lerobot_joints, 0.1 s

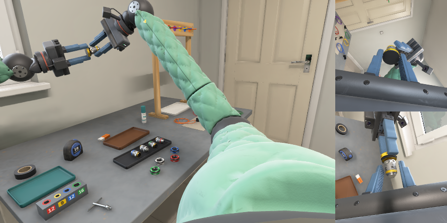R joints 70 17 -34 88 -93 82 -94, 886 47 405, 15 84 -52, 39 43 81, 33. L joints 85 51 -80 107 75 3 -102, 870 80 395, 54 -82 18, -45 -10 89, 34. Torso joints 557. Camera 107 -215 408, 95 1 -31, 0 -100 -3
{"right_j1.pos": 70.4, "right_j2.pos": 16.8, "right_j3.pos": -34.0, "right_j4.pos": 87.5, "right_j5.pos": -93.2, "right_j6.pos": 81.8, "right_j7.pos": -94.4, "right_grip.pos": 30, "left_j1.pos": 85.4, "left_j2.pos": 51.0, "left_j3.pos": -79.7, "left_j4.pos": 107.4, "left_j5.pos": 74.7, "left_j6.pos": 3.5, "left_j7.pos": -101.7, "left_grip.pos": 31, "t1.pos": 557.4}

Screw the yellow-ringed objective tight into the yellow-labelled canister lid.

{"right_j1.pos": 69.9, "right_j2.pos": 14.6, "right_j3.pos": -31.3, "right_j4.pos": 82.6, "right_j5.pos": -85.8, "right_j6.pos": 85.1, "right_j7.pos": -99.7, "right_grip.pos": 30, "left_j1.pos": 89.7, "left_j2.pos": 51.3, "left_j3.pos": -85.1, "left_j4.pos": 107.4, "left_j5.pos": 85.8, "left_j6.pos": 6.2, "left_j7.pos": -83.8, "left_grip.pos": 0, "t1.pos": 556.5}
